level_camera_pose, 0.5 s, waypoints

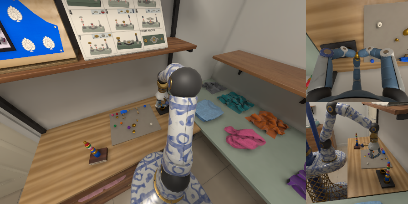R 62 568 545, 0 100 0, -97 0 23, 8, tips 0 -13 131, 11 6 132, -10 6 132. Base. Camera 1501, 0 69 72, 100 0 0
R516642386500600500403500523008t500500500i500500500m500500500 B500500500

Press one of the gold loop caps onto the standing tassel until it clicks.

R535629409500600500403500524000t500503498i495497496m505497496
